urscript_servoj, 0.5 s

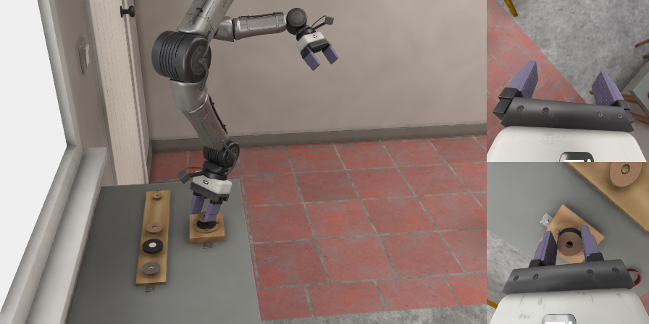R joints -47 45 -33 91 5 -57 5, -122 -433 66, -32 -32 -89, -71 71 0, 43. L joints -26 2 -1 121 42 -65 127, 315 132 265, 47 -60 -64, -75 -65 6, 94. Torso joints 628. Base. Camera -108 -1610 911, 7 86 -51, 100 -9 -1
servoj([-0.8246, 0.7784, -0.5754, 1.5871, 0.0808, -0.9909, 0.0837]) # right
rq_move(139) # right
servoj([-0.4493, 0.0293, -0.0159, 2.1171, 0.7297, -1.1302, 2.2124]) # left
rq_move(0) # left
set_torso([0.628])
set_base([0.000, 0.000, 0.0000])

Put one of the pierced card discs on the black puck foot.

servoj([-0.8115, 0.7678, -0.5799, 1.5658, 0.0789, -0.9841, 0.0782]) # right
rq_move(141) # right
